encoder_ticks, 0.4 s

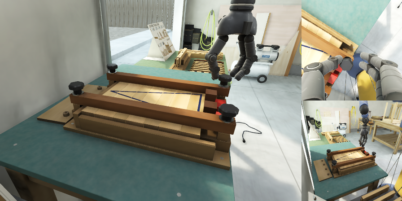R joints 96 51 -122 133 -67 -15 -57, 507 -269 131, 0 0 -100, -72 -70 0, 49, tips 0 -38 177, 15 34 178, -15 34 178. Torso joints 854. Base. Camera 416 316 310, 49 -74 -46, -83 -55 1
3146,2631,657,3558,1289,1875,1400,49,0,-38,177,15,34,178,-15,34,178,854,0,0,2048

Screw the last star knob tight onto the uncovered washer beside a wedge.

3145,2675,637,3597,1289,1843,1393,44,0,-33,176,15,34,178,-15,34,179,858,0,0,2048
